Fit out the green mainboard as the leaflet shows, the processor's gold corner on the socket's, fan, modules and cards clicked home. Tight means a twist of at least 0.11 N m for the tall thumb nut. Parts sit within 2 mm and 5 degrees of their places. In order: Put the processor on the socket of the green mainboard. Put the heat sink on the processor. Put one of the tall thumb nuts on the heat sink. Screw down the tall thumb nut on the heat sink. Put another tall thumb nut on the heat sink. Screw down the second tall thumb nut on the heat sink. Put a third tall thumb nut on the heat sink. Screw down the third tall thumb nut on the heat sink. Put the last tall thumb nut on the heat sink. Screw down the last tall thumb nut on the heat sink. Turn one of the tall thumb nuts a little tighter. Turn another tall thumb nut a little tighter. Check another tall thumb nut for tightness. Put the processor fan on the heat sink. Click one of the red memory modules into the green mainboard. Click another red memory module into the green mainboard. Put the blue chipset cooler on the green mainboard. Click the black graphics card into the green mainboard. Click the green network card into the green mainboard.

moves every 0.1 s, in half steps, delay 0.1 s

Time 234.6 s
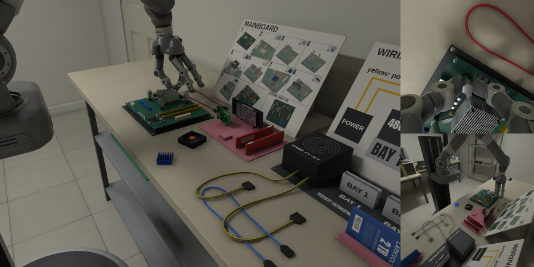C528 R473594517511599494587488453008t500483675i530599675m500515677r470595676e413467462

Rt500503499i500499500m500495498
R500498500t500499500i500501500m500501500
Rt500498500i500501500m500502500
Rt500497500m500503500
Rt500495500i500504498m500506500r500505498
Rt500494500i500513492m500506500r500517491
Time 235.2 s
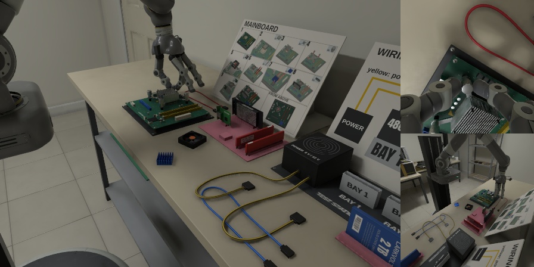C528 R473594517511599494587487453014t500480675i530599675m500518678r470595676e413466462

Ri500518488r500520489
Rt500498500i500517488r500519488
Rt500499500i500512491r500514489
R499500498500484500500i500509493r500510492
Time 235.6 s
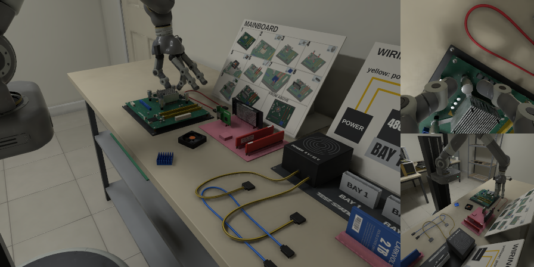C528 R473593517511599494587487453025t500474676i530615665m500523678r470614666e413467462

R499500498500446500500i500506495
R501500497501418502500r500504497
R501500497501408502500
R499498498502406499500i500501499
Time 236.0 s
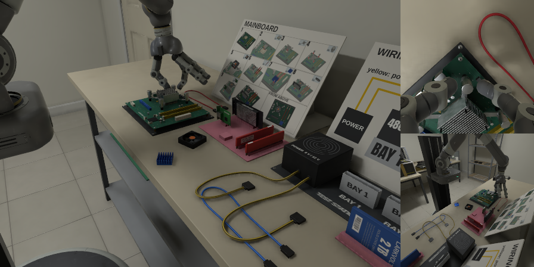C528 R473594517512599498598488488026t500474676i530624658m500523678r470624657e415464458

R499498498502406499500
R502498499500420500500t500504500m500495500
R502500499500460500500
R500500500501490502500
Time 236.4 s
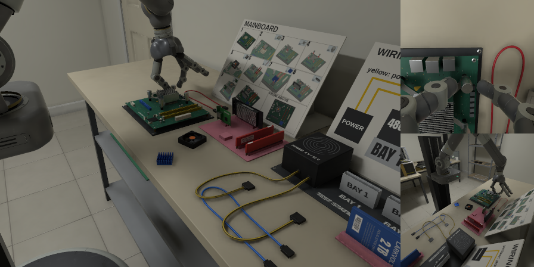C528 R473593517511599507583487554025t500475675i530623658m500523678r470625657e422462450

R498500501t500504500m500495500
Rt500504500m500495500
R500500500500502500500t500504500m500495500
Rt500499500m500499500
